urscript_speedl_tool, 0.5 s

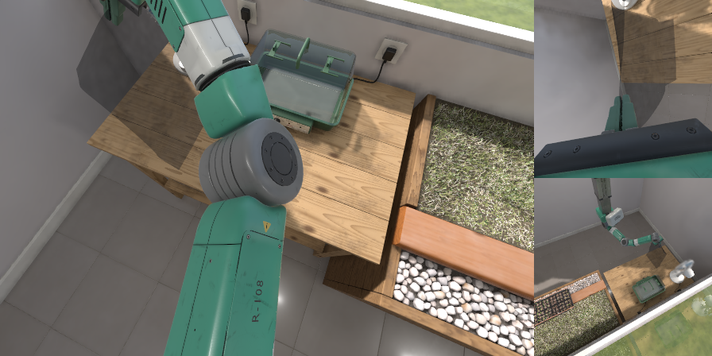R -279 263 423, -53 82 21, 76 57 -31, 2. Base. Camera 723, 0 93 36, 100 0 0

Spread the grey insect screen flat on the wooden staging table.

speedl(in_tool([0.006, 0.037, 0.016, 0.00, 0.00, 0.00]), a=5)
rq_move(243)
set_base([0.000, 0.000, 0.000])
